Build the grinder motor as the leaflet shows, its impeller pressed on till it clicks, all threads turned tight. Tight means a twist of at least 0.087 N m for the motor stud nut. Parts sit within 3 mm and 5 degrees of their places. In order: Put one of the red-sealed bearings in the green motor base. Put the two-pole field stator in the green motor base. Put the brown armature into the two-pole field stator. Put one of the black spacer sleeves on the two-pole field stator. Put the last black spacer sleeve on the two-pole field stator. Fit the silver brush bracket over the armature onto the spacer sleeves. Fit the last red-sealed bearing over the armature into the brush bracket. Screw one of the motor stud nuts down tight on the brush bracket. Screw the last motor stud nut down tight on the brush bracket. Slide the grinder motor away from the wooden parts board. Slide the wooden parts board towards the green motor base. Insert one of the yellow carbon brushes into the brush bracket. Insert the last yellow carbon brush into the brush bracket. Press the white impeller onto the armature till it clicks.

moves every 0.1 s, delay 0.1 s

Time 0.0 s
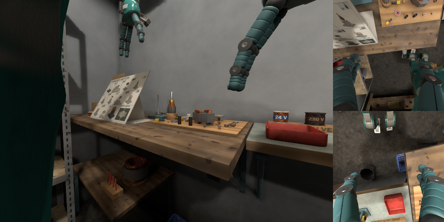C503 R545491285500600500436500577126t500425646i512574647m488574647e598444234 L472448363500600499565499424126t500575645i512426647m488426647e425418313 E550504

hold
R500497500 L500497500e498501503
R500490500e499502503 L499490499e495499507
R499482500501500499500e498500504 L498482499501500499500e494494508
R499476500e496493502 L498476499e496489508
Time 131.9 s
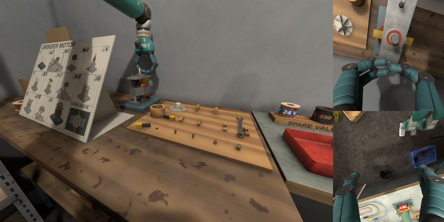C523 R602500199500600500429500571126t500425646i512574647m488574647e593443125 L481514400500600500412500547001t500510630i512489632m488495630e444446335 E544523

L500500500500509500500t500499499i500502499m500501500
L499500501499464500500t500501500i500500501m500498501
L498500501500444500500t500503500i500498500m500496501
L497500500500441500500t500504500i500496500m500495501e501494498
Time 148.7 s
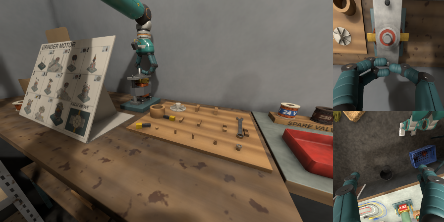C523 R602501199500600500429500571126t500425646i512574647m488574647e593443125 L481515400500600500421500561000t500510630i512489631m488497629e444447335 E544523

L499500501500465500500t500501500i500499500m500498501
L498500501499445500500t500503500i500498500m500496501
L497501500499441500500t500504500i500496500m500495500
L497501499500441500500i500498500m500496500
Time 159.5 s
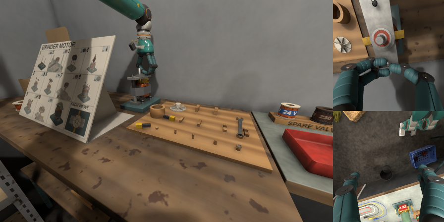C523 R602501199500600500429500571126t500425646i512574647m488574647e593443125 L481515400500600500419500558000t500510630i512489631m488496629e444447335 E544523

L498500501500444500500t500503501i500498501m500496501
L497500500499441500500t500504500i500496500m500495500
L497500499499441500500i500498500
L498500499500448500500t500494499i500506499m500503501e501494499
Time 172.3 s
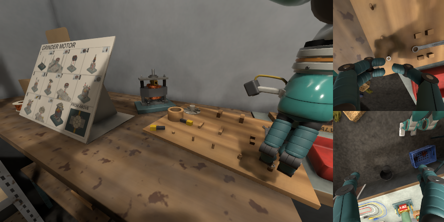C523 R602501199500600500429500571126t500425646i512574647m488574647e593443125 L554540289500600500583500555012t500515629i512486631m488486630e495447321 E544523

hold
L500505500500501500500
L500511500
L499512501
L500509501
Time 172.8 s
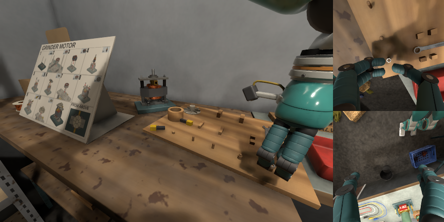C523 R602501199500600500429500571126t500425646i512574647m488574647e593443125 L553544290500600500584500555012t500515629i512486631m488486630e496449321 E544523

hold
hold
L500500499
hold
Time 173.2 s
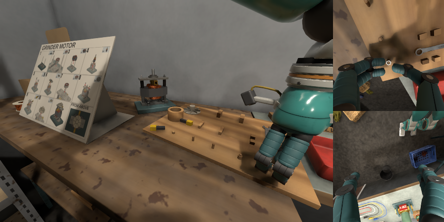C523 R602501199500600500429500571126t500425646i512574647m488574647e593443125 L553545289500600500584500555012t500515629i512486631m488486630e496450321 E544523

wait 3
L500500501
hold
hold
Lt500495501i500505500m500504501
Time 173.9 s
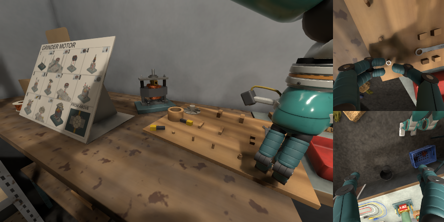C523 R602501199500600500429500571126t500425646i512574647m488574647e593443125 L553545290500600500584500555012t500515629i512486631m488486630e496450321 E544523

Lt500494501
Li500506499m500505500
Lt500496500i500506500m500505500
Lt500501499i500501499m500505499
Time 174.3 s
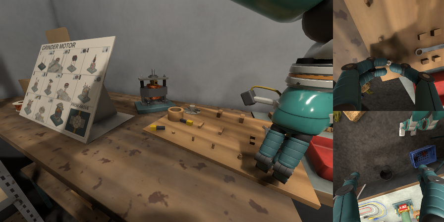C523 R602501199500600500429500571126t500425646i512574647m488574647e593443125 L553545290500600500584500555003t500511631i512490632m488492631e496450321 E544523

Lt500500499i500501499m500501500
Lt500497497i500503497m500500499
Lt500495497i500504498m500501499
hold
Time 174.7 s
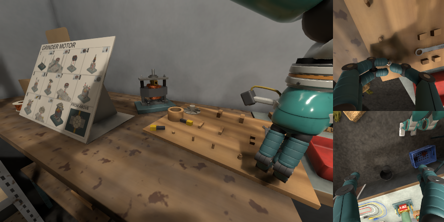C523 R602501199500600500429500571126t500425646i512574647m488574647e593443125 L553545290500600500584500555002t500511630i512490631m488493630e496450321 E544523

hold
L500487500i500505497m500501499
L499474500
L499463500
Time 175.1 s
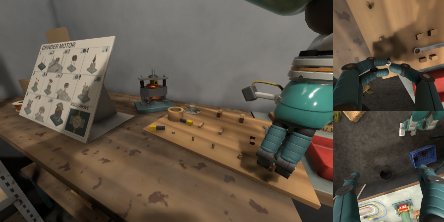C523 R602501199500600500429500571126t500425646i512574647m488574647e593443125 L553540290500600500584500555001t500510629i512489632m488494629e494447321 E544523

L498456502500501500500
L494452506500502500500
L489453512500503501500
L483457519500505501500e471479506
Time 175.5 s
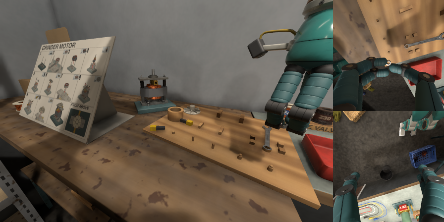C523 R602501199500600500429500571126t500425646i512574647m488574647e593443125 L551519293500600500585500552001t500510629i512489632m488494629e486437323 E544523

L478464525500507500500e466483508
L472473531500509500500e460490511
L468481535500510500500e459496511
L466490538500510501500
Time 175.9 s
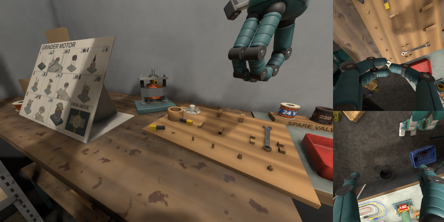C523 R602501199500600500429500571126t500425646i512574647m488574647e593443125 L537506308501600500592499539001t500510629i512489632m488494629e469431327 E544523

L466497539500510501500
L466499539500511500500t500497499i500506496
L466500538500511500500
L465500539500511501500
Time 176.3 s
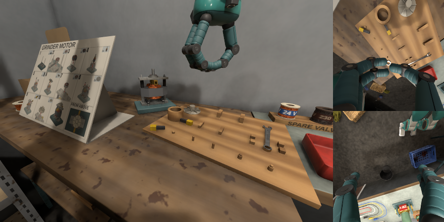C523 R602501199500600500429500571126t500425646i512574647m488574647e593443125 L524505323501600500597500526001t500511630i512490631m488494629e450435331 E544523

L466500539500511501500e465505500
L466500539501511500500e468505498
L466500538501510500500e469506497
L466499539500510500500
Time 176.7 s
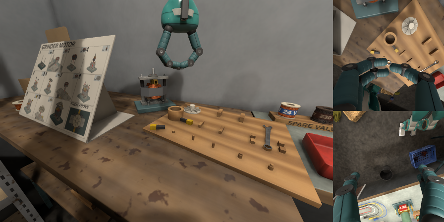C523 R602500199500600500429500571126t500425646i512574647m488574647e593443125 L509505340500600500600500510002t500511630i512490631m488494629e435437331 E544523

L466501539500511501500
L466501538501511500500
L466500538501511500500
L467500537500510500500
